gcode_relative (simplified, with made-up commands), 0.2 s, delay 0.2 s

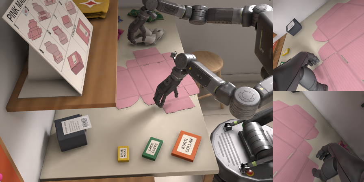R 693 -293 911, -18 -4 -98, 96 22 -18, 34, tips 15 22 124, 21 71 125, 4 72 125, -12 72 122, -28 74 109. L 592 114 834, -17 -4 -98, -96 -22 18, 75, tips 15 -2 125, 21 -92 126, 4 -92 125, -12 -93 122, -28 -94 108. Base. Camera 784 1086 1750, -4 -75 -66, -100 7 -2

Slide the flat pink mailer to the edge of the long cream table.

T1 G91 G1 X1.7 Y-0.9 Z-27.5 A0.0 B0.0 C0.0 S34.7
T2 G91 G1 X-0.1 Y-0.3 Z0.1
